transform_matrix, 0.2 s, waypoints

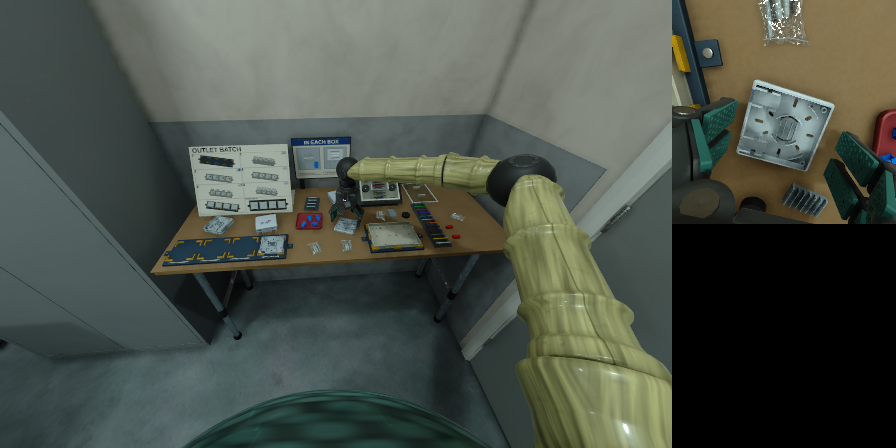R 865 -61 838, 0 0 -100, 32 95 0, 96. Base. Camera 135 -2 1435, 76 -2 -65, -2 -100 0
matrix: -0.946 0.325 -0.002 0.865 0.325 0.946 0.002 -0.061 0.002 0.001 -1.000 0.838; gripper: 0.096
base: 0.000 0.000 0.000

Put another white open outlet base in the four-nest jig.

matrix: -0.941 0.337 0.001 0.865 0.337 0.941 0.002 -0.062 -0.001 0.002 -1.000 0.821
